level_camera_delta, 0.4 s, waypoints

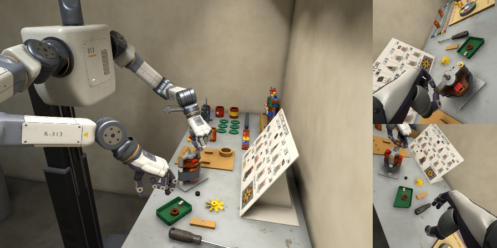R -93 449 580, -3 100 -2, 96 3 28, 54, tips 15 12 124, 24 82 126, 6 81 126, -10 40 66, -21 39 59. L 46 511 928, 5 100 4, -50 -1 87, 5, tips 17 -32 107, 19 -59 108, 7 -44 63, -10 -43 56, -22 -42 51. Base. Camera 644, 0 39 92, 100 1 0

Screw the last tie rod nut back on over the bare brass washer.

R500500500500500500499t500500500i500501500m500500500l500500499 L498500502500400500495t500495499i500506500m500501511r500503510l501503509 B500500500
